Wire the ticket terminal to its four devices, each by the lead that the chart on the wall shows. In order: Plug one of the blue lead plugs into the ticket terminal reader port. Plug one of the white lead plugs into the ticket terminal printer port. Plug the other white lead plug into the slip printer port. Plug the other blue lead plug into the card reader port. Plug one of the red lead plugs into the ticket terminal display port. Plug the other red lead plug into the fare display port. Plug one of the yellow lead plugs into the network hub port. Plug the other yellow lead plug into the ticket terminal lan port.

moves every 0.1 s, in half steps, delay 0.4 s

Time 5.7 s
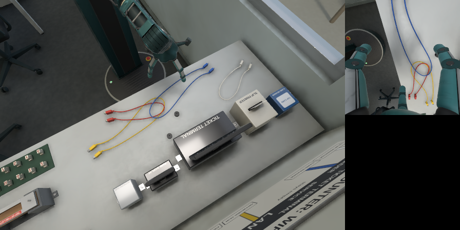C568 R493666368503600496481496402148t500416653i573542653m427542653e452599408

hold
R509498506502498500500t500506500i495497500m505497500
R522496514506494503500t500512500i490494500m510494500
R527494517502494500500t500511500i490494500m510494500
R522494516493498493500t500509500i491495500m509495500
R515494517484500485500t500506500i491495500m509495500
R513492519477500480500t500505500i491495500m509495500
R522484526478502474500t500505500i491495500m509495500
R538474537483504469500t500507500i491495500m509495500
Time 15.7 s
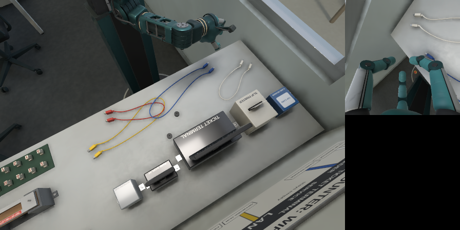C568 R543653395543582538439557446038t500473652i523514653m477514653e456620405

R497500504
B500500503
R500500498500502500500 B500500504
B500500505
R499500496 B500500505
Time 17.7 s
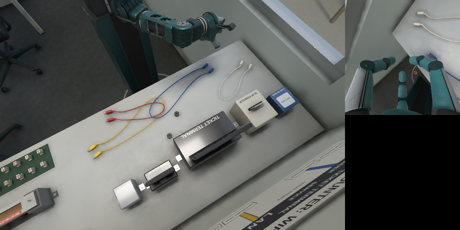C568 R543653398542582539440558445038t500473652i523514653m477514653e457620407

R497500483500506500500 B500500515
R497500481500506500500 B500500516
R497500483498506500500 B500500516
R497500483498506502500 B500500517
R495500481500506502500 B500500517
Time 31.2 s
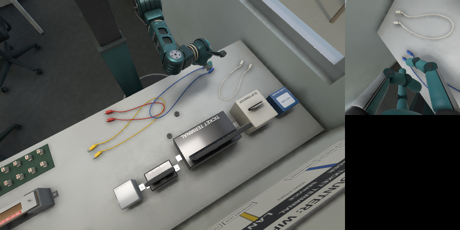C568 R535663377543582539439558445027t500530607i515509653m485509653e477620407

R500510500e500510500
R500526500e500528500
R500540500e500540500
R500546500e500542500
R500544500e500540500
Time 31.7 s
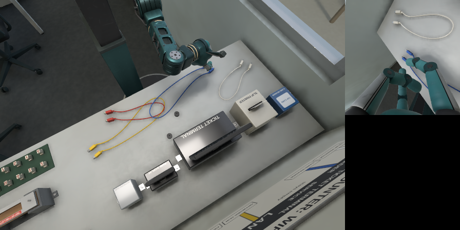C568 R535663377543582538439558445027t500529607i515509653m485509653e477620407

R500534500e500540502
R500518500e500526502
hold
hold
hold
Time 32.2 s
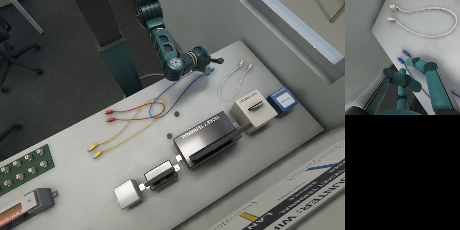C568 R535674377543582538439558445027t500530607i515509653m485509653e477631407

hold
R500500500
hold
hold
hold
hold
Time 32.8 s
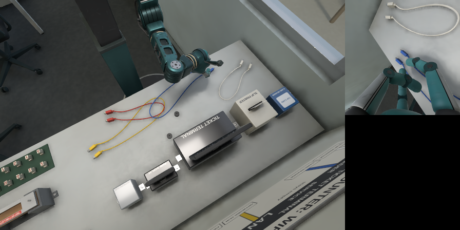C568 R535675377543582539439558445027t500530607i515509653m485509653e477632407

R500514500
R502530500
R502534500500498502500
R502528500
R502518500
R500510500
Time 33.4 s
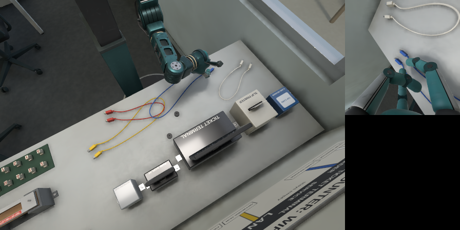C568 R535678377543582539439558445027t500530607i515509653m485509653e477632406

hold
hold
hold
R509516508
R516532515
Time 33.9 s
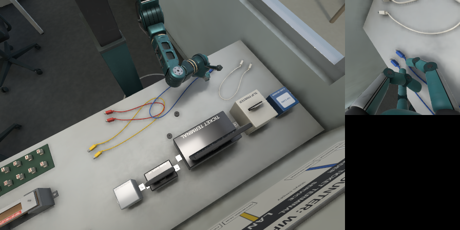C568 R536683377542582539439557445027t500530607i515509653m485509653e478632405

R519536520
R519532518498498498500
R514526513
R509520508500500500500
R503516505
R502514502
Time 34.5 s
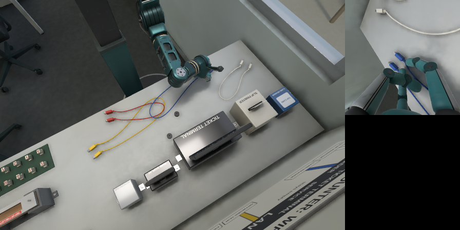C568 R539689380542582539439557445027t500529607i515509653m485509653e479632406

Ri502501500m498501500
Ri504502502m496503502
Ri506504503m493504503
Ri509505504m491505504
Ri511506505m488507505
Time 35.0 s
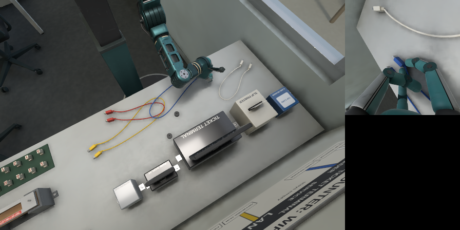C568 R541693381543582539440558444023t500530607i513508651m487507651e480632405

R499506504i512507505m487507505
R499504504
R499504504
hold
hold
R500506502
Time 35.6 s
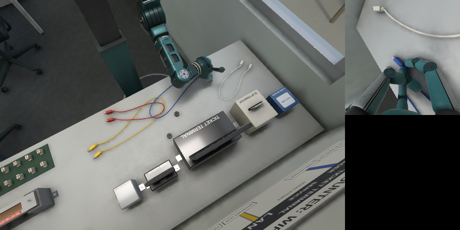C568 R541692382543582539440558444026t500529607i515508652m485509652e480632405

R500504502
hold
hold
hold
hold
Ri486492495m514492495
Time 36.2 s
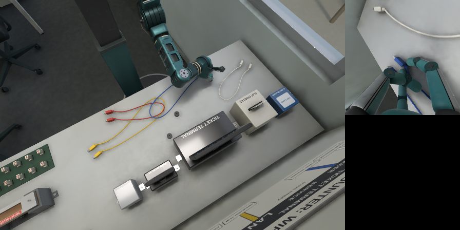C568 R541692382542582539440558444031t500530607i518510653m482510653e479632405

Ri485491493m515491494
Rm513492494
Rm507496496
R500498500i493496496m508496496
Rm509495495
Rm510494495
Rt500500498
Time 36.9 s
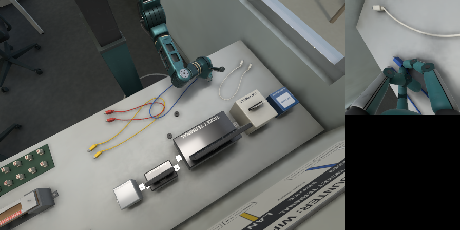C568 R541693382542582539440557444017t500529607i509505650m491505650e479632406

Rt500500497
Ri492496496
hold
hold
R500492500
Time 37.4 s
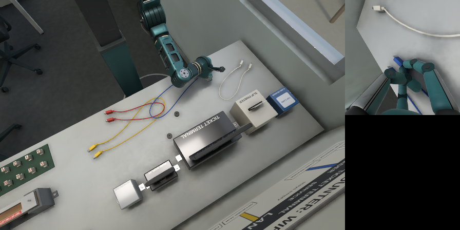C568 R541692382542582539440557444017t500529606i509505650m491505650e479632406

R500484500
R500478502
R500476502
R500484500
R500494500
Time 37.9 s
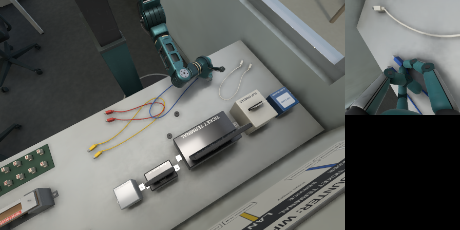C568 R541691382542582539440557444017t500529604i509505651m492505650e479632406

hold
hold
Ri490494495m506496499
Ri484491489m509495499
Rt500500501m508495499
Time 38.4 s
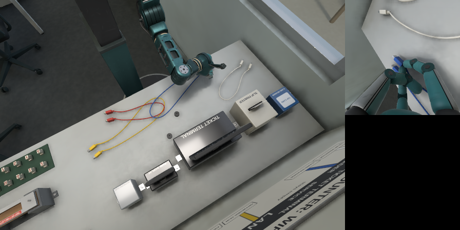C568 R541687382542582539440557444017t500529604i509505651m492505650e479632407

Rt500500502m511493496
Rt500500502m515491491
Rm517490489
Rt500500501m516491490
hold
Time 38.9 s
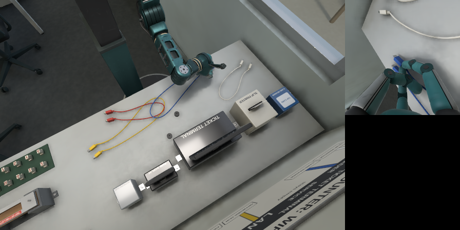C568 R541687382542582539440557444015t500529604i507504650m491505654e479632407

hold
Rt500499497i485491489m501499498
Rt500499498m502499497
Rt500500499m503498496
Rm507496495
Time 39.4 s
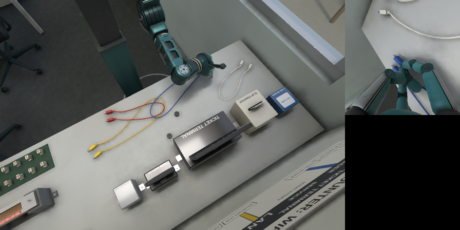C568 R541687382542582539440557444015t500530607i507504650m492505653e479632407

Rt500500501m511494494
Rt500500501i486492489m512493495
hold
hold
hold
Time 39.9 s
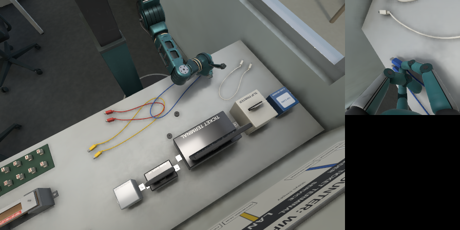C568 R541687382542582539440557444015t500529605i505503649m489506653e479632407

hold
Rt500500498i487492489m503498498
Ri486492489m505497497
Rt500500499m506496496
Rt500500501m509495496
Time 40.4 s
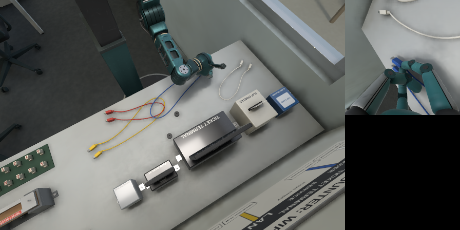C568 R541687382542582539440557444015t500529606i505503649m489506653e479632407

Rm511493495
Rt500500502m513492494
hold
hold
hold
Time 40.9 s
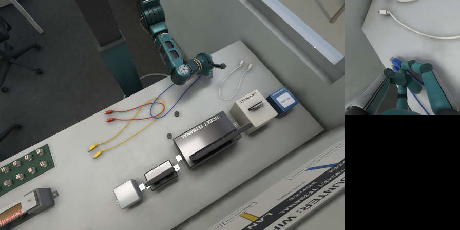C568 R541687382542582539440557444015t500529605i505503649m489507653e479632407

hold
R500484500
R500470500
R498462498497506504500
R497462495492510509500
R495466493488514512500
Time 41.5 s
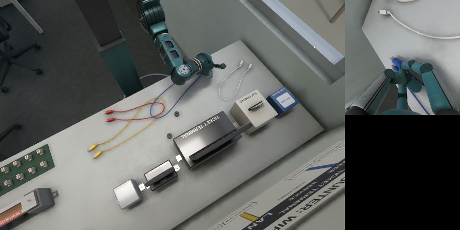C568 R541687382542582539440557444015t500529606i505503649m489506653e478632408

R494474491485520516500
R494480491483524517500
R494484491481524515500
R494486491479526513500
R492488488478526510500
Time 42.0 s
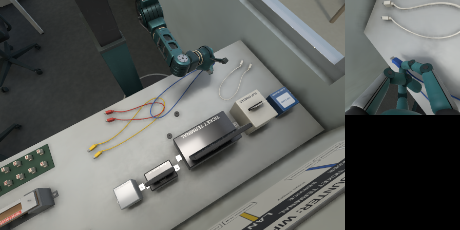C568 R540678380539587529431549446015t500529606i505503649m489506653e476633414

R492490488476526508500
R492492488474526508500
R492494488475526504500
R492496488473526501500
R492496488474524499500
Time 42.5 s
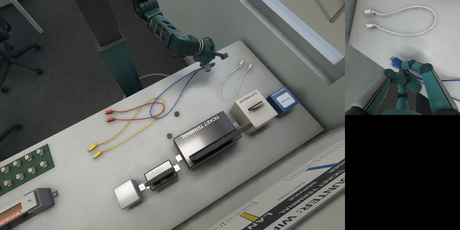C568 R538674377531595504415530457015t500529606i505503649m489506653e470634424

R492496486472524497500
R491498484473522493500
R489498484471520491500
R489498484473520491500
R489500482475518492500
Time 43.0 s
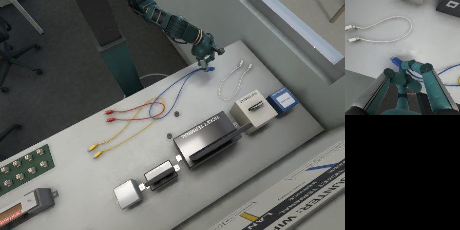C568 R535672372526593474406519474015t500529606i505503649m489506653e462633435

R490502478481512493500
R490500476487508494500
R493500482
hold
R500500500498500500500
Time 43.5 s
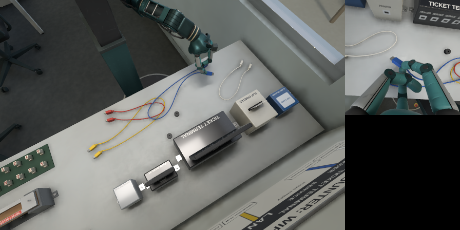C568 R532672367526582448403521486015t500529606i505503649m489506653e453630441

hold
hold
hold
R498500498 B501500500
R494500497 B503500500
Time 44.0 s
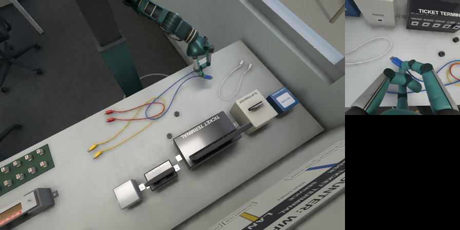C568 R531672364526578444404523487015t500529606i505503649m490506653e453630442

R492500497 B504500501
R489500494 B506500501
R487500492 B508500501
R483500491 B510500500
R482500489 B511500500
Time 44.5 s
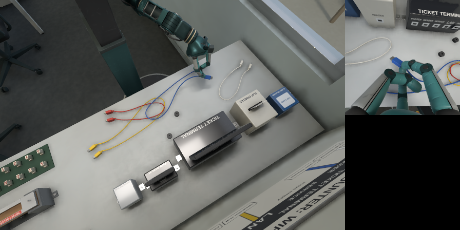C568 R531672364526578444404523487015t500529606i505503649m490506653e454630443

R480500486 B512500500
R478500486 B513500501
R474500485 B514500501
R474500485 B515500501
R472500485 B516500501
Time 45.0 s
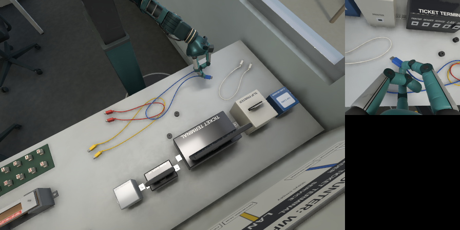C568 R531672364526578444404523487015t500529606i505503649m490506653e461630448

R473500483 B516500501
R473500483 B517500501
R471500483 B516500501
R471500483 B516500501
R473500483 B516500501
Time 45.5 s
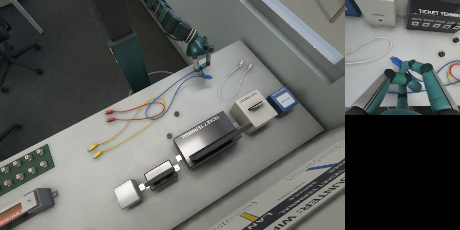C568 R531672364527578444404523487015t500529606i505503649m490506653e474630455

R474500485502502500500 B515500500
R474500485 B514500500
R476500486 B513500500
R480500488 B512500501
R481500491 B511500501
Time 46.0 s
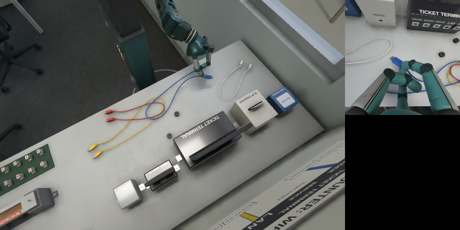C568 R531672364527578444404523487015t500529606i505503649m490506653e487630459

R483500491 B509500501
R487500492 B507500500
R489500492 B506500500
R491500494 B504500500
B502500500
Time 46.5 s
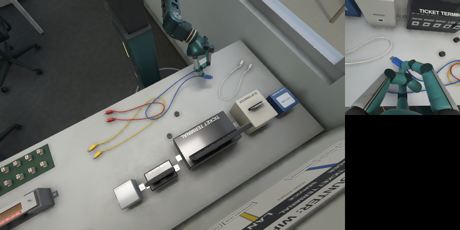C568 R532672364527579444404523487015t500529606i505503649m490506653e495631460

hold
hold
R496500489496508499500
R492502476492516499500
R490504474490524500500
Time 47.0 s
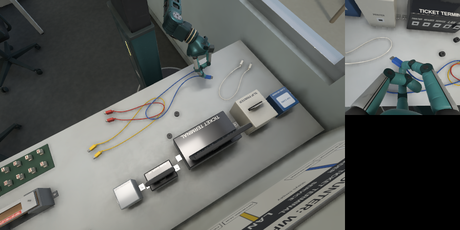C568 R531672364526579444404523487015t500529606i505503649m490506653e498631460

R490504474486528500500
R492504474484530499500
R490506476482532501500
R490508476478530500500
R492508474476528500500
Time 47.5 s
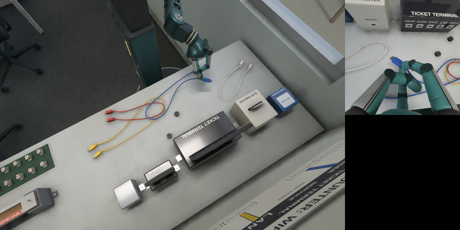C568 R530672359519575437403523499015t500529606i505503649m490506653e496631462

R492508474476528500500
R492508474475528502500
R493508472475528502500
R495508471473526501500
R495512473473526503500
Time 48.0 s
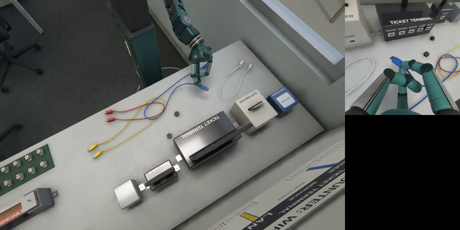C568 R527674352499562421406526521015t500529606i505503649m490506653e490630462

R495514471475526504500
R493516468475526506500
R496518467476526508500
R500520465480524509500
R502522464486522510500
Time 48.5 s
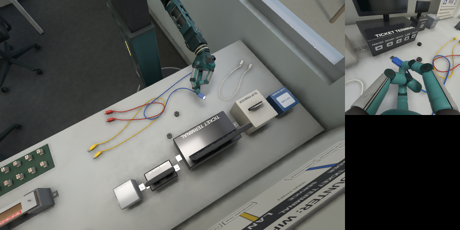C568 R525676344477541412412531537015t500529606i506503649m490506653e490633451

R504522468494516509500
R507520475501508506500
R504514487504502503500
R501506494504500503500
hold
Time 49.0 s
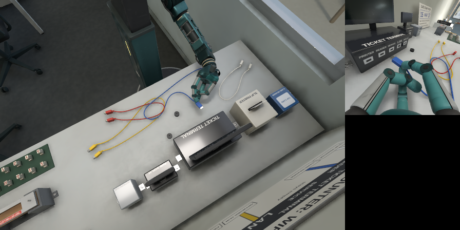C568 R524681335456523413419532549015t500529606i506503649m490506653e503634433

hold
hold
R506506489502500500500
R514512478504500503500
R517510475506502503500
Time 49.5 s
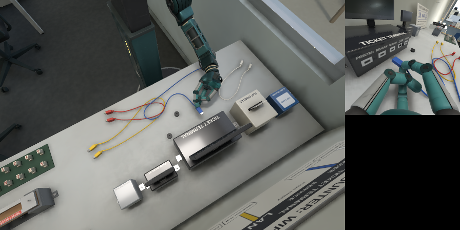C568 R525683332454523414419529551015t500529606i506503649m490506653e505633430

R512506478506502503500
R509502483
R506502489
R505502495
R503500496
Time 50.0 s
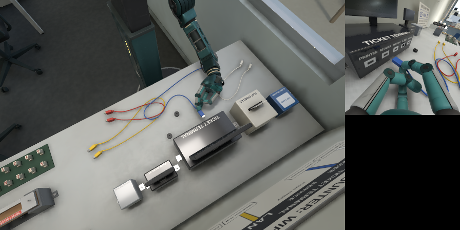C568 R527685328453525415419526553015t500529606i506503649m490506653e510632424

hold
hold
hold
hold
R500500500500498502500
